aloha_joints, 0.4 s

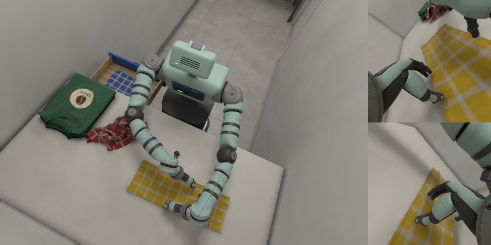R joints 103 15 -68 59 115 -67 -4, 566 173 859, 0 0 -100, 11 99 0, 58, tips 13 4 104, 18 75 105, 3 74 105. L joints 90 35 -35 35 123 -104 -36, 699 169 859, 1 0 -100, -13 99 0, 56, tips 13 -5 104, 18 -74 105, 4 -74 105. Torso joints 133. Base. Camera 787 141 1898, -45 -9 -89, -38 92 10
[1.570, 0.608, -0.614, 0.613, 2.146, -1.813, -0.636, 0.69, 0.013, -0.005, 0.104, 0.018, -0.074, 0.105, 0.004, -0.074, 0.105, 1.796, 0.256, -1.189, 1.025, 2.004, -1.172, -0.074, 0.72, 0.013, 0.004, 0.104, 0.018, 0.075, 0.105, 0.003, 0.074, 0.105, 0.133, 0.000, 0.000, 0.000]

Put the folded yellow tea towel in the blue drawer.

[1.539, 0.601, -0.612, 0.621, 2.125, -1.781, -0.662, 0.69, 0.013, -0.005, 0.105, 0.018, -0.074, 0.105, 0.004, -0.074, 0.105, 1.764, 0.248, -1.195, 1.022, 1.976, -1.147, -0.092, 0.72, 0.013, 0.004, 0.104, 0.018, 0.074, 0.105, 0.003, 0.074, 0.105, 0.133, 0.000, 0.000, 0.000]
